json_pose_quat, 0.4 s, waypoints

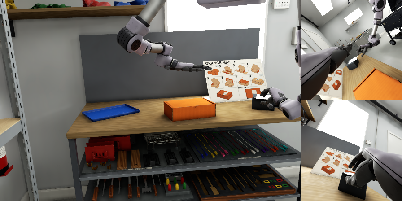R 374 -132 889, 69 57 -45, 55 0 84, 26, tips 15 27 125, 22 68 126, 5 67 125, -11 39 66, -27 38 60. L 290 220 992, 15 -44 -88, -27 84 -47, 29, tips 56 -104 74, 30 -143 97, 5 -153 101, -20 -145 97, -44 -122 85. Base. Camera -1040 -116 1214, 88 41 -23, 41 -91 -4
{"right": {"position": [0.374, -0.132, 0.889], "rotation": [0.135, 0.493, 0.694, 0.508], "gripper": 0.026, "thumb": [0.015, 0.027, 0.125], "index": [0.022, 0.068, 0.126], "middle": [0.005, 0.067, 0.125], "ring": [-0.011, 0.039, 0.066], "little": [-0.027, 0.038, 0.060]}, "left": {"position": [0.290, 0.220, 0.992], "rotation": [0.038, -0.152, 0.959, -0.238], "gripper": 0.029, "thumb": [0.056, -0.104, 0.074], "index": [0.030, -0.143, 0.097], "middle": [0.005, -0.153, 0.101], "ring": [-0.020, -0.145, 0.097], "little": [-0.044, -0.122, 0.085]}, "base": [0.000, 0.000, 0.000]}

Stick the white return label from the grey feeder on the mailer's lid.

{"right": {"position": [0.434, -0.135, 0.879], "gripper": 0.027, "thumb": [0.015, 0.026, 0.125], "index": [0.022, 0.068, 0.125], "middle": [0.005, 0.068, 0.125]}, "left": {"rotation": [0.038, -0.153, 0.959, -0.237], "ring": [-0.020, -0.144, 0.097], "little": [-0.044, -0.122, 0.086]}}
